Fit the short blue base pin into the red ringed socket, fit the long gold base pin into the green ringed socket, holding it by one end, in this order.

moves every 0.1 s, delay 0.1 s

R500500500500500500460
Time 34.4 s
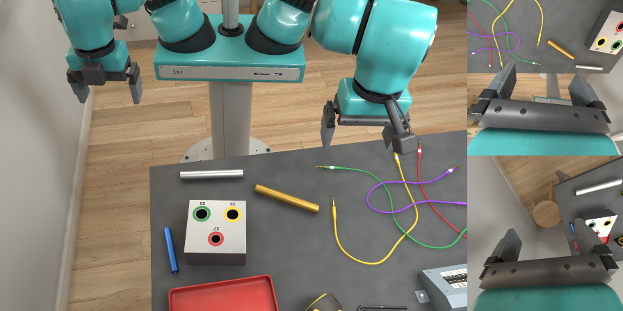C551 R439624387500600500600500497094 L548617353499600500400499502094

R503503495500500500460
R507508488499499500460
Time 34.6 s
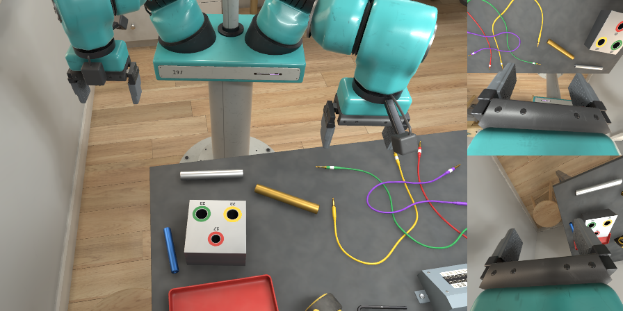C551 R439624387500600500600500497087 L548617353499600500400499502094

R512515478497498500460
R517521467493497499500
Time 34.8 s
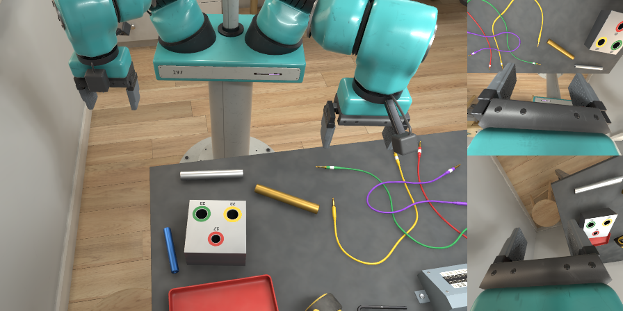C551 R441626384500600499600500498069 L548617353499600500400499502094

R520527461491495499500
R521528458489494499500
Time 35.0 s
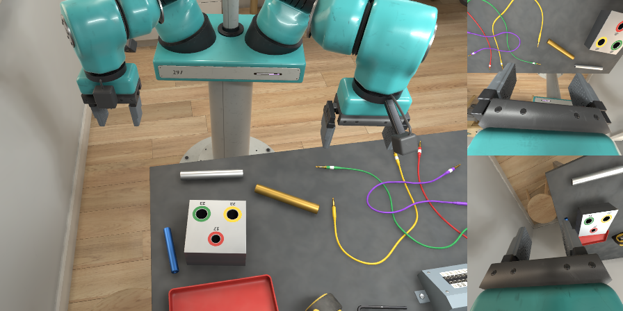C551 R445632376501600493600499501051 L548617353499600500400499502094

R522529458489494498500
R522530458488493498500
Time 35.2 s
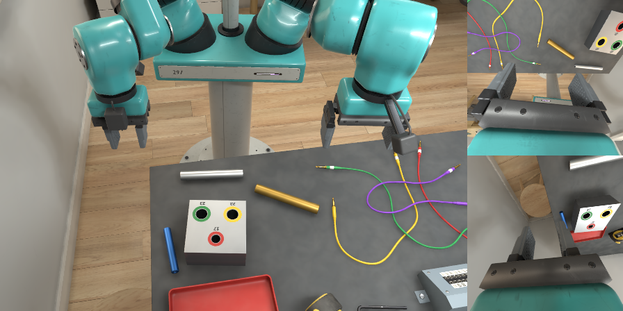C551 R450638367502599486600498506043 L548617353499600500400499502094

R521532459487493499500
R521533459486493499500
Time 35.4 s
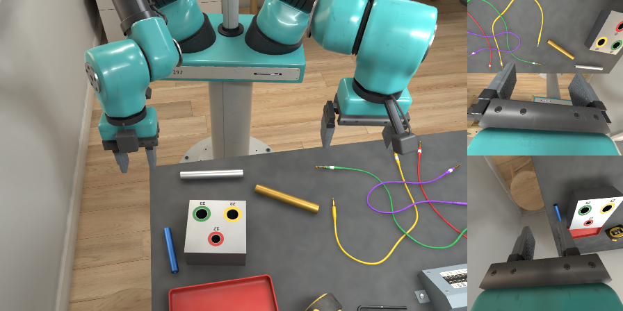C551 R454645358505597477599498511043 L548617353499600500400499502094

R518532465487493498500
R513528473488494498500
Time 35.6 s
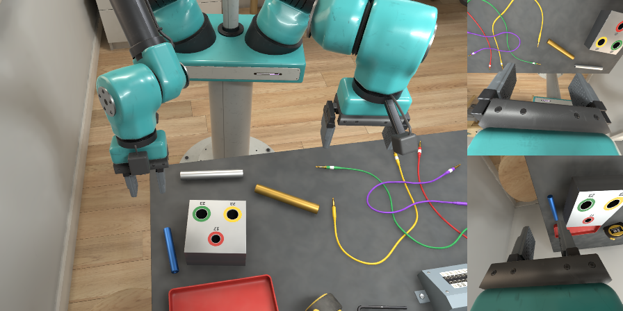C551 R459652349507595468599498517043 L548617353499600500400499502094

R509524478489494499500
R508521484491495499500
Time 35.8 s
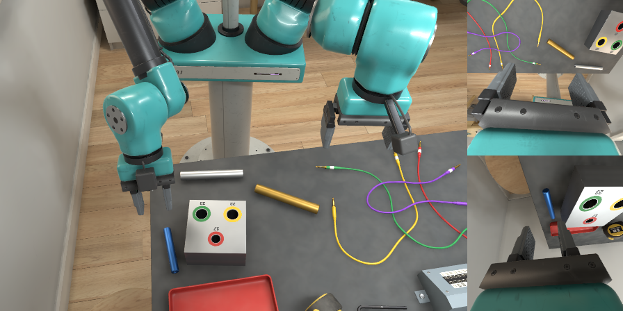C551 R462658344509592461598499521043 L548617353499600500400499502094

R505517489492496499500
R503515492494497499500
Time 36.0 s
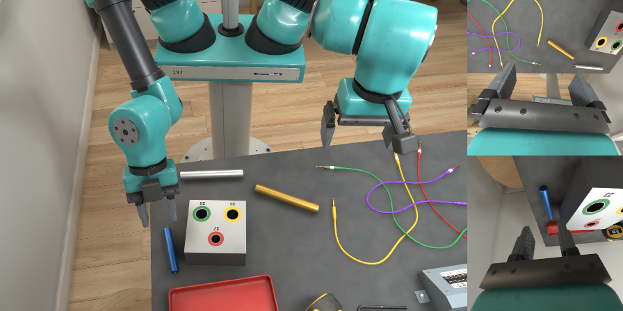C551 R464662341511589456597500525043 L548617353499600500400499502094

R502516496496498499500
R501514497497498499500
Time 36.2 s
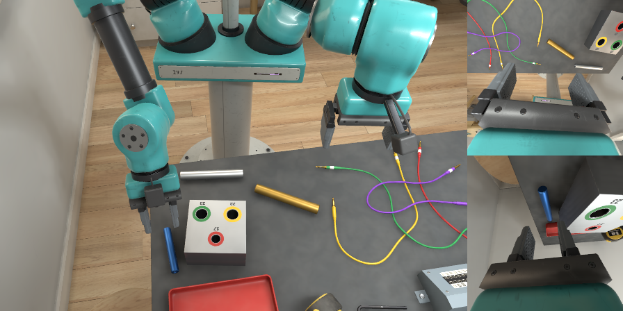C551 R464666340513588454596500527043 L548617353499600500400499502094

R500509498
R500504499
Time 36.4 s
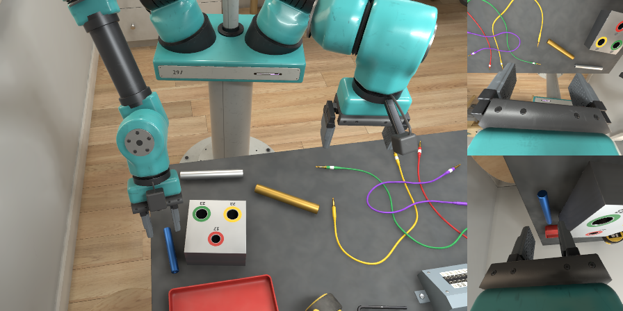C551 R465669339514587452596500528043 L548617353499600500400499502094

hold
hold
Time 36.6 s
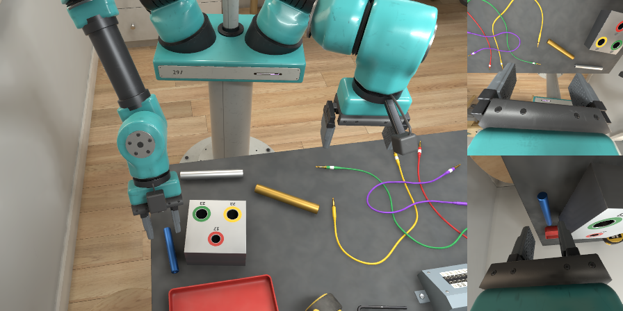C551 R465669339514587452596500528043 L548617353499600500400499502094

hold
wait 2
R502508501
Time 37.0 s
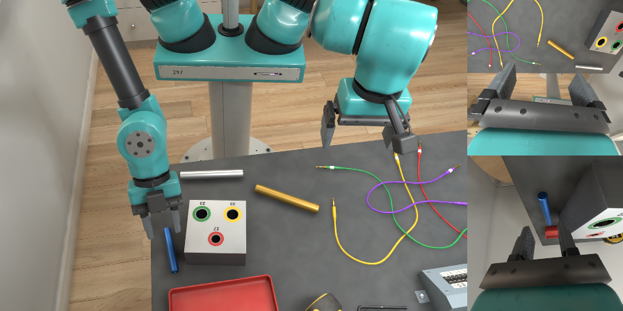C551 R465669339514587452596500528043 L548617353499600500400499502094

R504515501500499499500
R503520501
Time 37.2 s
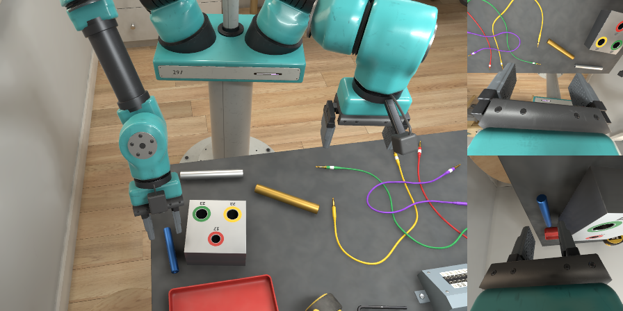C551 R465672339514587452596500528043 L548617353499600500400499502094

R501521501
R500517500
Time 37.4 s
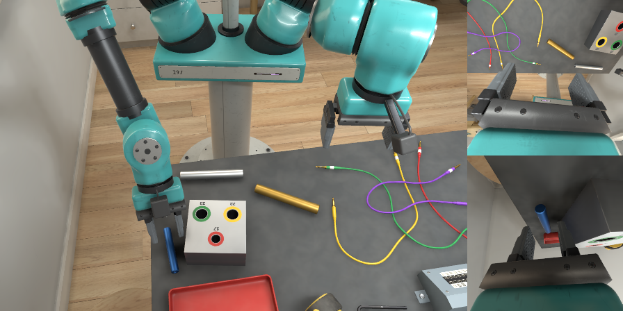C551 R466676340515587453596499529043 L548617353499600500400499502094

R500512500
hold
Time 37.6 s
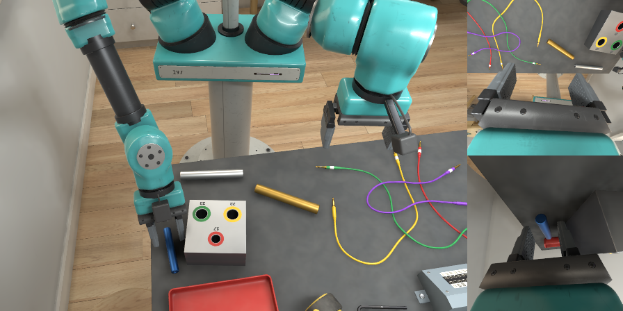C551 R466679340515587453596499529043 L548617353499600500400499502094

hold
R500500500
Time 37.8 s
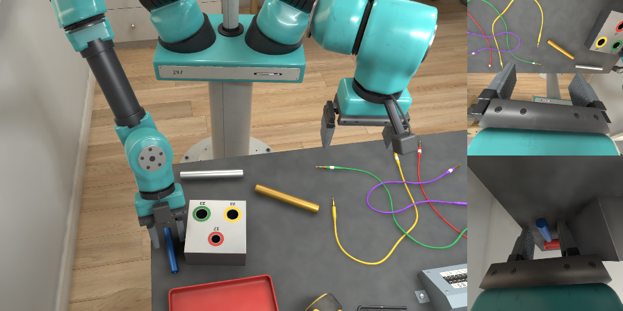C551 R466680340515587453596499529043 L548617353499600500400499502094

R500501500500500500460
R500500500500500500460
